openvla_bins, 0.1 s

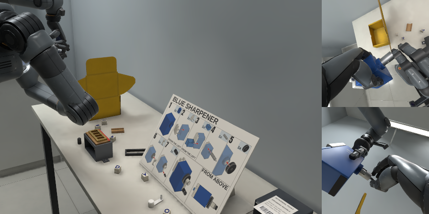R -424 -241 1358, 50 -8 86, 21 -95 -21, 14, tips 17 33 123, 25 62 124, 6 63 124, -13 40 66. L -500 -254 1404, -42 89 -14, -39 -32 -86, 51, tips 17 -15 124, 27 -82 125, 6 -82 125, -16 -83 121. Base. Camera 661, 3 -93 -37

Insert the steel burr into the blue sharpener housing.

126 127 129 128 128 128 14 127 115 131 129 135 130 128 133 131 128 128 130 128 128 128 128 128 128 97 128 128 128 128 128 128 128 128 128 128 128 128 128 128 128
